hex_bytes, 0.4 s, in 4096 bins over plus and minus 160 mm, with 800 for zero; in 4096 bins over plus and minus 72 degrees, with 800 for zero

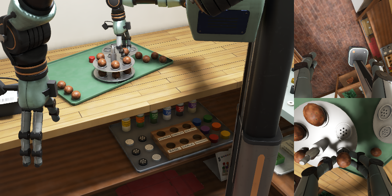R -104 663 1475, 12 99 -3, 26 0 96, 27, tips 0 -22 145, 12 22 146, -12 22 146. L -219 466 608, 0 100 0, 9 0 100, 126, tips 0 75 145, 12 -74 147, -12 -74 147. Base. Camera 1620, 0 52 85, 100 1 0

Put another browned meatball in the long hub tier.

81F80787C800800800C1A80077482B80087381A80087381C806800802800800800000800800800800800800800800800800800800
